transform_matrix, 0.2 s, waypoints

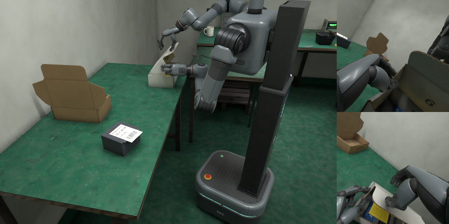R 520 18 234, 13 6 -99, 91 38 15, 41, tips 18 21 122, 26 79 125, 6 79 124, -15 78 121. L 506 69 132, 98 -5 -20, -10 -96 -26, 2, tips 17 -36 124, 24 -57 125, 6 -53 124, -14 -43 56. Base. Camera -258 1156 662, 48 -70 -54, -83 -55 -2
right matrix: -0.384 0.914 0.132 0.520 0.923 0.379 0.062 0.018 0.007 0.146 -0.989 0.234; gripper: 0.041; thumb: 0.018 0.021 0.122; index: 0.026 0.079 0.125; middle: 0.006 0.079 0.124; ring: -0.015 0.078 0.121
left matrix: 0.181 -0.105 0.978 0.506 -0.273 -0.961 -0.052 0.069 0.945 -0.257 -0.203 0.132; gripper: 0.002; thumb: 0.017 -0.036 0.124; index: 0.024 -0.057 0.125; middle: 0.006 -0.053 0.124; ring: -0.014 -0.043 0.056
base: 0.000 0.000 0.000

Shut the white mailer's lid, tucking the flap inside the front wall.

right matrix: -0.384 0.914 0.127 0.515 0.923 0.380 0.057 0.014 0.004 0.139 -0.990 0.213; gripper: 0.050; thumb: 0.015 0.012 0.123; index: 0.027 0.079 0.125
left matrix: 0.181 -0.124 0.976 0.508 -0.279 -0.958 -0.069 0.069 0.943 -0.260 -0.208 0.132; gripper: 0.000; thumb: 0.016 -0.050 0.119; index: 0.023 -0.047 0.123; middle: 0.006 -0.051 0.123; ring: -0.013 -0.043 0.056
